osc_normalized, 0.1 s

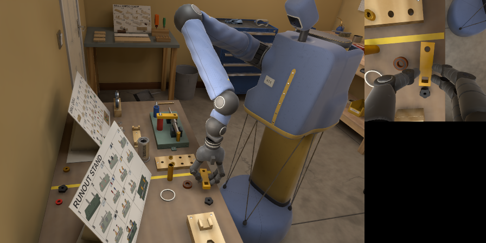R 712 144 48, 1 -1 -100, -86 51 -1, 25, tips 0 -23 176, 15 24 177, -15 24 177. Base. Camera 1327 718 845, -53 -66 -53, -81 58 8

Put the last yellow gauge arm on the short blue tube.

[-0.023, -0.107, 0.098, 0.000, 0.000, -0.064, 0.87, 0.000, 0.000, 0.000, 0.000, 0.000, 0.000, 0.000, 0.000, 0.000, 0.000, 0.000, -0.001]
